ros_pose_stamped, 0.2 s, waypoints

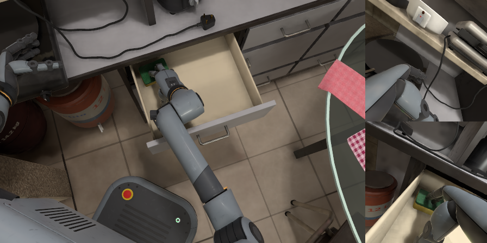R 509 121 30, -4 26 -97, 74 66 14, 96, tips 17 -13 122, 29 108 123, 6 110 124, -13 40 67. L 399 358 279, 83 -38 -40, -31 -92 24, 96, tips 17 13 122, 29 -106 124, 6 -107 125, -18 -107 121. Camera 239 -101 947, 22 11 -97, 44 -90 -1
right_pose: {position: {x: 0.5094, y: 0.1207, z: 0.0304}, orientation: {x: -0.399, y: -0.907, z: -0.110, w: 0.072}}
right_gripper: {position: 0.0960}
right_thumb: {thumb_x: 0.0168, thumb_y: -0.0130, thumb_z: 0.1218}
right_index: {index_x: 0.0292, index_y: 0.1077, index_z: 0.1228}
right_middle: {middle_x: 0.0056, middle_y: 0.1101, middle_z: 0.1242}
right_ring: {ring_x: -0.0131, ring_y: 0.0398, ring_z: 0.0670}
left_pose: {position: {x: 0.3994, y: 0.3577, z: 0.2792}, orientation: {x: 0.833, y: -0.070, z: 0.516, w: 0.185}}
left_gripper: {position: 0.0960}
left_thumb: {thumb_x: 0.0168, thumb_y: 0.0126, thumb_z: 0.1220}
left_index: {index_x: 0.0291, index_y: -0.1059, index_z: 0.1235}
left_middle: {middle_x: 0.0056, middle_y: -0.1069, middle_z: 0.1246}
left_ring: {ring_x: -0.0180, ring_y: -0.1070, ring_z: 0.1210}

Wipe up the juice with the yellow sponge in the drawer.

right_pose: {position: {x: 0.4955, y: 0.1103, z: 0.0262}, orientation: {x: -0.399, y: -0.907, z: -0.105, w: 0.079}}
right_thumb: {thumb_x: 0.0168, thumb_y: -0.0127, thumb_z: 0.1219}
right_index: {index_x: 0.0291, index_y: 0.1059, index_z: 0.1235}
right_middle: {middle_x: 0.0056, middle_y: 0.1064, middle_z: 0.1244}
right_ring: {ring_x: -0.0129, ring_y: 0.0399, ring_z: 0.0671}
left_pose: {position: {x: 0.3997, y: 0.3575, z: 0.2794}, orientation: {x: 0.833, y: -0.070, z: 0.516, w: 0.185}}
